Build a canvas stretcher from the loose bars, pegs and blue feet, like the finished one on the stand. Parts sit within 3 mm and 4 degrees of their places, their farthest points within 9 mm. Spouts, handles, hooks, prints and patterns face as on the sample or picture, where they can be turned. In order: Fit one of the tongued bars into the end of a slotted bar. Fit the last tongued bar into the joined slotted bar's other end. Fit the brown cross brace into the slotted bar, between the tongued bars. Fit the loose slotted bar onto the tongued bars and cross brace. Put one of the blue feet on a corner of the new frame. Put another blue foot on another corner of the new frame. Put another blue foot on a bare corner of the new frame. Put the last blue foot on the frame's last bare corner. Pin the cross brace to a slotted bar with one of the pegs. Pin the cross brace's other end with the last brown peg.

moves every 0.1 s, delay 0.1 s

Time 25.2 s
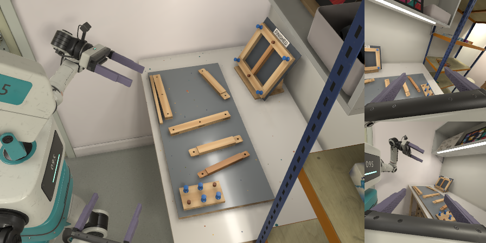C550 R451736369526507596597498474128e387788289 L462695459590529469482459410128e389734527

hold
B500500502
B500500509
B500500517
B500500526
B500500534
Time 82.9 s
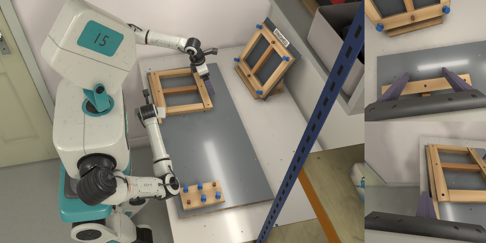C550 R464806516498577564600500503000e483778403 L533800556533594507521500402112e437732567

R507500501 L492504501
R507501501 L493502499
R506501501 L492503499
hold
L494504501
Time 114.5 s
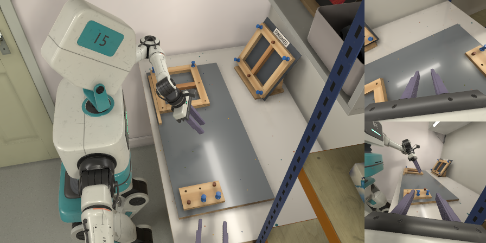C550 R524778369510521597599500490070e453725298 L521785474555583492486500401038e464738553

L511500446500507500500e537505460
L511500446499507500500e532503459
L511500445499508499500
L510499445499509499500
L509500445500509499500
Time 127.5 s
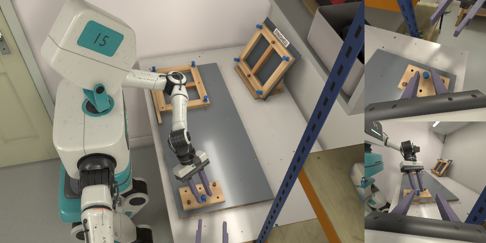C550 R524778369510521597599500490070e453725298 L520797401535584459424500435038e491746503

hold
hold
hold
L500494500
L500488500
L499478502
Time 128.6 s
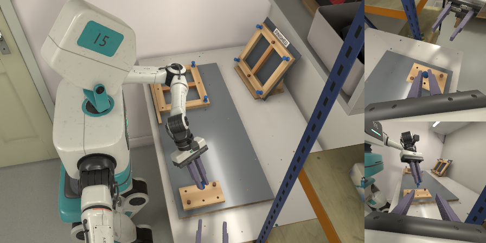C550 R524778369510521597599500490070e453725298 L518783409535584458423500436018e491740512

L487499552501501501500e478496551
L487500553501502501500e472497552
L487501553e466498551
L487501553500501500500e459497551
L486501553500501500500
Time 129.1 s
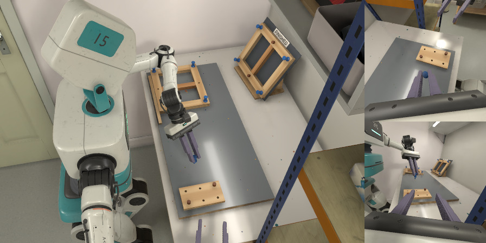C550 R524778369510521597599500490070e453725298 L511781438534584457422500438018e477738540

L486501553
L487500553501501501500
L487501553501502501500
L487501553
L487500553500501500500
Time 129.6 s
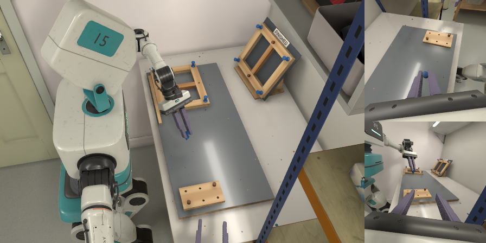C550 R524778369510521597599500490070e453725298 L504782467533584457420500440018e448734563

L487500553
L488500553501501500500
L488500553
L488500553500501500500
L488502551500501500500
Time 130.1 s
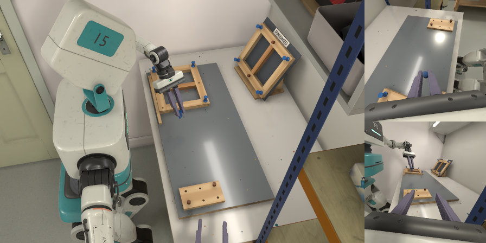C550 R524778369510521597599500490070e453725298 L497782496532584457419500441018e414725570

L488505548
L490510541501502500500
L492514532e485498497
L495514519e493501498
L499511507
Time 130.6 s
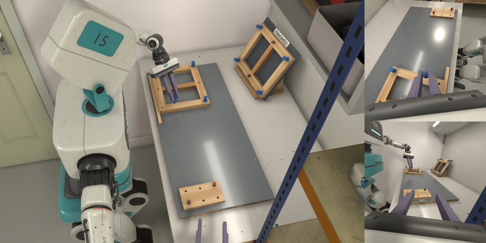C550 R524778369510521597599500490070e453725298 L491786520531584455418500443018e397718567

L500507501
hold
hold
hold
hold
L495500498
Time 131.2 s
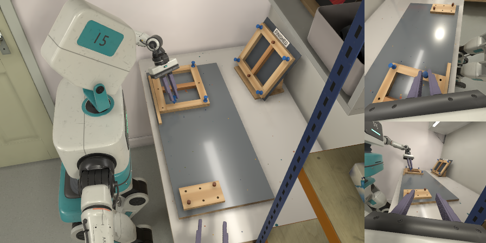C550 R524778369510521597599500490070e453725298 L491789522531584456418501443018e397718567

L488500497
L481501495
L476501494
L475502494
L478503494
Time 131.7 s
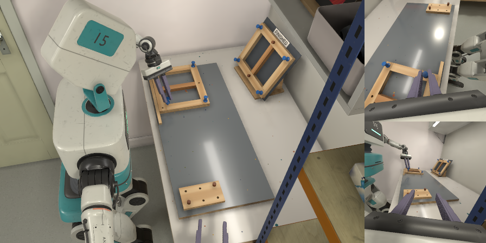C550 R524778369510521597599500490070e453725298 L482789520532584456418501443018e390715565

L487506496
L495508499500500501500
L499509500
L500510501
L499511501
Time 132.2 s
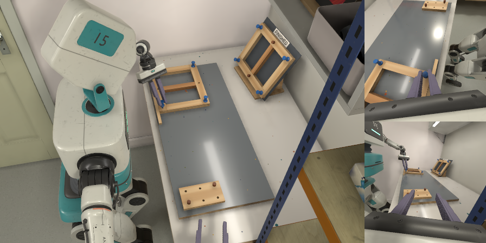C550 R524778369510521597599500490070e453725298 L477793519531584456418500443018e385713563

L498513500
L498515500501500502500
L498513500
L497512501501500502500
L497512501
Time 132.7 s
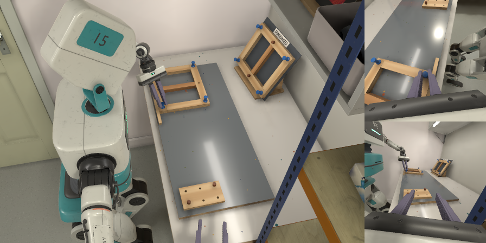C550 R524778369510521597599500490070e453725298 L477796519532584456418501443018e387713563

L497510501501500502500
hold
hold
L498506500
L499502500501500502517
hold
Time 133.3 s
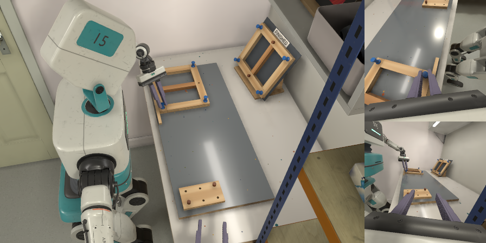C550 R524778369510521597599500490070e453725298 L477796519532584457418501442018e387713563

hold
hold
L501500500
hold
L500499500
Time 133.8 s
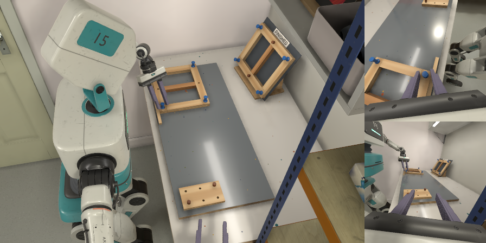C550 R524778369510521597599500490070e453725298 L477797519531585457418501442035e387713563

L500495500
L500488499
L503479496
L508474490500499500496
L516479478500498500500
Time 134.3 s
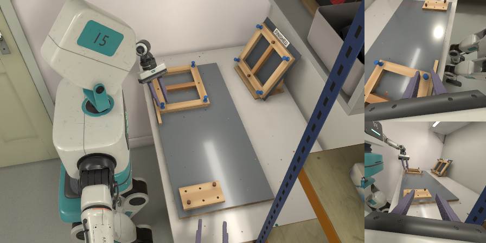C550 R524778369510521597599500490070e453725298 L477791518531585457418501442035e386713563

L523487465500497500500
L527494458499497500500
L529498455499497500500
L529500453499497500500
L529500453499497500500
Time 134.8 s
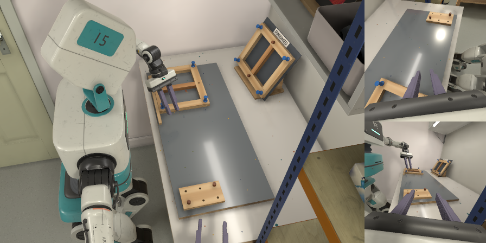C550 R524778369510521597599500490070e453725298 L490785499532585459421500439031e406721569

L527500452500497499500e568527496
L525500451500496499500e570521488
L523500451499496500500
L524500451499497500500
L524500451499497499500
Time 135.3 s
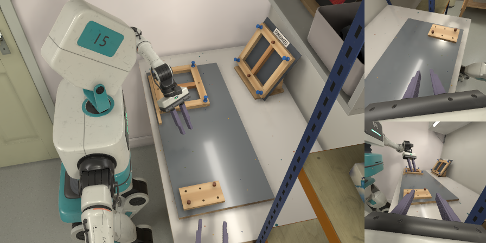C550 R524778369510521597599500490070e453725298 L504785473535585460425500434031e444735565

L523500450500497499500
L523500450500497500500
L524499451499497500500
L524499451499497499500
L523500451499497499500e534501453
